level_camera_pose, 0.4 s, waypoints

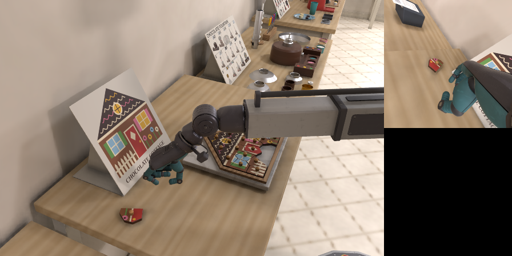R -55 660 701, 2 100 -1, -100 2 -9, 11, tips 17 27 104, 17 69 106, 6 36 86, -8 31 79, -18 32 70. Base. Camera 721, 2 55 83, 100 -4 0
R486665425502600499400502491011t500500500i500500500m500500500r500500500l500500500 B500500500

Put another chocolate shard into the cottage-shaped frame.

R467669410500600499406500534010r500500499
